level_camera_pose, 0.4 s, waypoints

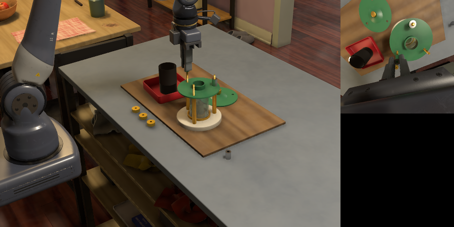R 20 667 1358, -1 100 0, 37 0 -93, 14. Base. Camera 842, -2 52 85, 100 4 0
R505667589499600500537500407014 B500500500

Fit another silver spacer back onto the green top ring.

R505669589500600500537500407000
